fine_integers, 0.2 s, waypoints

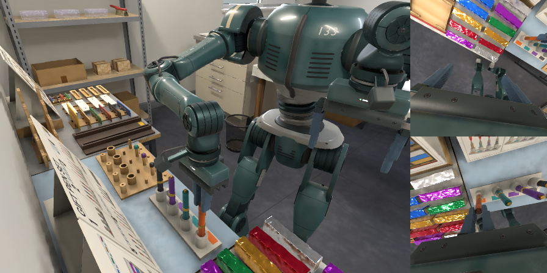R 493 -30 933, 1 1 -100, -26 -96 -1, 15. L 371 200 1101, 0 0 -100, 0 -100 0, 110. Base. Camera 837 224 1355, -70 -51 -51, -60 80 2
49325,-3001,93252,-31059,4173,-104,1491,37100,20028,110149,31416,26,15,11000,0,0,0

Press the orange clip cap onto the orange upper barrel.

49226,-3040,92351,-31083,4185,-64,0,37141,20026,110120,31416,25,7,11000,-3,2,2
